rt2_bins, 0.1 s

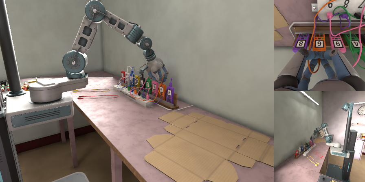R 687 -113 152, 50 -1 -86, 62 70 35, 5, tips 0 -8 154, 7 0 154, 0 15 156, -17 0 157. Base. Camera -42 -921 416, 54 79 -30, 83 -56 1

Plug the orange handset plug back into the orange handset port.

0 128 128 126 128 128 128 255 128 128 128 128 128 128 128 128 128 128 128 128 128 128 128
